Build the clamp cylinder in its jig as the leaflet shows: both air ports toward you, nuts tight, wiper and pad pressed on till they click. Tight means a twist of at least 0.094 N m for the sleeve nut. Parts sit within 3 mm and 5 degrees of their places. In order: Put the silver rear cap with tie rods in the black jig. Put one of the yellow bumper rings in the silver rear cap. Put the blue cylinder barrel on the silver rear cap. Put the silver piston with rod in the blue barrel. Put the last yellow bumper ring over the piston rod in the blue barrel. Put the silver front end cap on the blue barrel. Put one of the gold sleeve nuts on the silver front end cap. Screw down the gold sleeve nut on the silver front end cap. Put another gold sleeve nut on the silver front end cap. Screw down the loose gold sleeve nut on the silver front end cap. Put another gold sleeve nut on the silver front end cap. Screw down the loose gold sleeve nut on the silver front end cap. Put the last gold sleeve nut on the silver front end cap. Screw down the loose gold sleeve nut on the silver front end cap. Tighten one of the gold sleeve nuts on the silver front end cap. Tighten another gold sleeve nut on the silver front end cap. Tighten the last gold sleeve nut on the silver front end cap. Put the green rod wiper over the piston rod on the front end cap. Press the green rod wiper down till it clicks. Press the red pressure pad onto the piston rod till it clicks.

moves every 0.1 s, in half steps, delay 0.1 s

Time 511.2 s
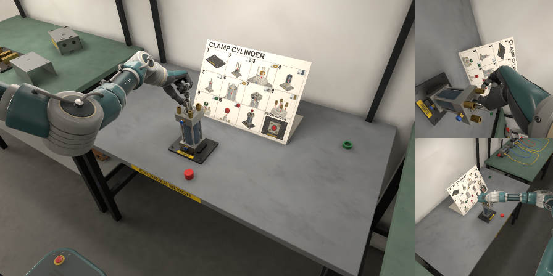C542 R475644457550586489523499597008t516531624i515564626m507544567r491540559l479540554e429587359

Rm500500502r500500502l500500502
Rt499502500i500495500m499500506r500500505l500499505
R498498498500502500500t499504500i501493500
R498498500500506500500t500504500i501493499
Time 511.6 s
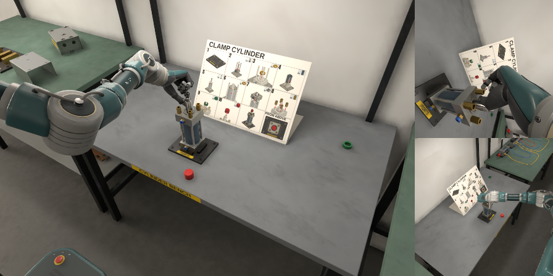C542 R475644457549586489523499597006t515532624i515562626m506543572r490540564l479539558e430586359

R498498500500512500500t500504500i501493499
R498498500500520500500t500501500i500497499
R498498502500540500500t501505498i501493498m500500499r500500499l500500499
R500498502500560500500t501510497i502489496m500500497r500500497l500500497
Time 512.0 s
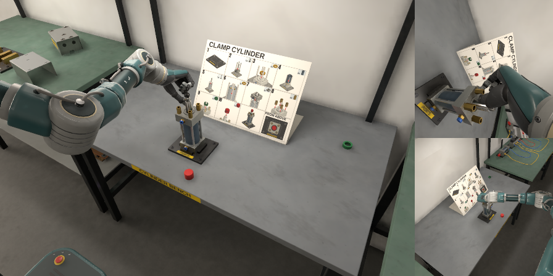C542 R475644457546587482538499592002t515534624i516559626m506544574r490540566l479539559e428589363

R500498504500576498500t501511496i502487495l501500497
R500498504500584498500i502488496m500500497r500500497l501501497
R502496504498588500500m500500497r500500497l501501497
R502496502498588500500m500500497
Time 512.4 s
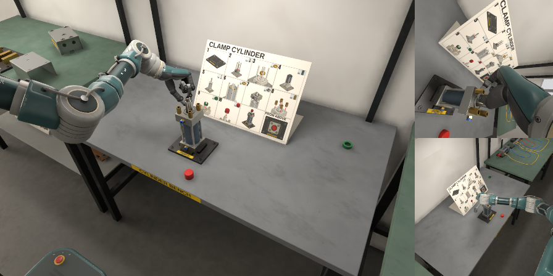C542 R475644457529587460581500558001t515534624i516557625m506544570r490540562l479540555e421594381

R504496502498586500500m500500497r500500497l500500498
R502496500500576498500
R498496500500548498500m500500497r500501497l500500498
R496496498
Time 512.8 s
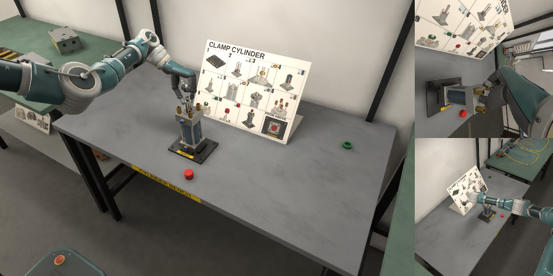C542 R475645457506587451599501512002t515534624i516557626m506544567r490540558l479540553e415591400

Rt502511497m500500497l500501498
Rm500500497r499501499
hold
R496498500500492500500t501505498i501494498m500501500
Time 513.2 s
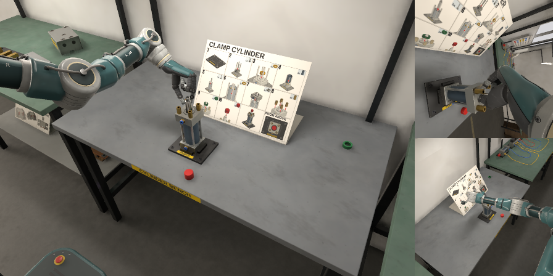C542 R475645457505587451599500511001t515534624i516557626m506544563r490542557l478541551e415591401

R496498500500480500500t499500500i500499500m500500502r501499500l500499501
R494498498500458500500t500499500i500501500e523514442
R492498496500430500500t500499500i500501500
R490498494500408500500t500498500i500502500
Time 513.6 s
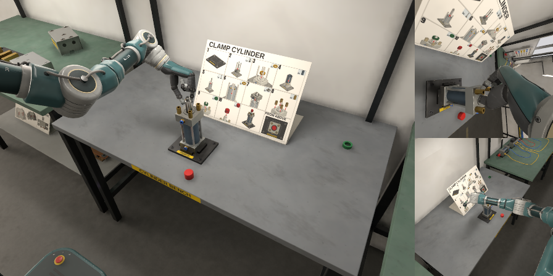C542 R475644457519587454592500538005t515532624i516559626m506544565r491541557l478540552e419593389

R490498492500392500500t500498500i500502500
R490498492500386500500t500497499i500503499e544474369
R490500492500390500500t500499499e542456383
R492498494502416500500t500501500
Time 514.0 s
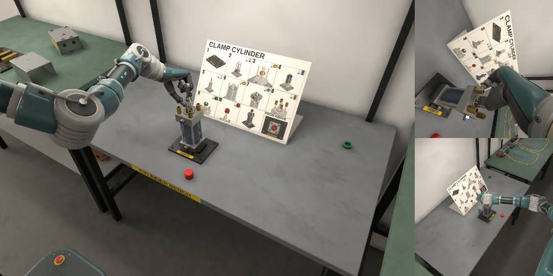C542 R475644457546586479542500591009t515530623i516562625m506545565r491541557l478540552e427590364

R496498498502456500500i499502500m500500502r500500502l501500501
Rt500500501m500499503
Rm500499503l500500502
Rm500500502r500499503l500500503
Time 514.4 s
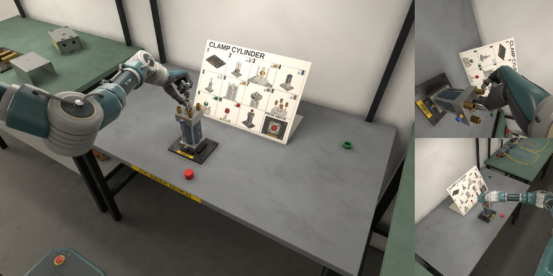C542 R475644457549586489523500597008t515530624i515564625m506544567r491541559l479540553e429587359

Rt500503500i500498500m500500507r499500507l500499506
R498498496502502500500t500505500i500496500m500500506
R496498498500506500500t500505500i500496500
R496498500500512500500t500505500i501496500
